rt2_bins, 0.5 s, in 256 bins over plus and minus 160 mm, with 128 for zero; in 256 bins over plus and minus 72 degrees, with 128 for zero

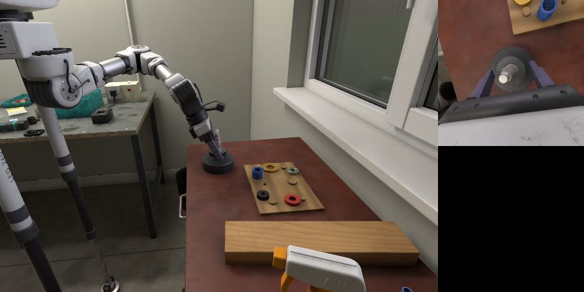R 696 -18 66, 43 -1 -90, -3 -100 0, 75. Base. Camera 616 -787 450, 10 90 -43, 99 -13 -3

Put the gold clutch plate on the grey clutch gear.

0 127 128 149 128 128 128 82 128 128 128
